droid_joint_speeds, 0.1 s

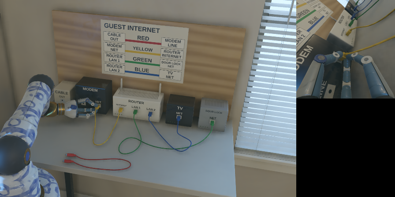R joints -7 73 19 71 -108 90 -44, 703 -45 48, 46 -88 -12, -13 7 -99, 7, tips 0 -16 147, 7 6 145, -6 8 144. Torso joints 504. Base. Camera -616 -497 848, 87 12 -47, 16 -99 4

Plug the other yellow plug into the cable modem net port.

[-0.03, 0.08, -0.01, -0.19, 0.00, -0.04, -0.11, 0.89, 0.000, 0.060, -0.060, -0.081, -0.041, -0.100, 0.070, -0.040, -0.090, 0.000, 0.000, 0.000, 0.00]
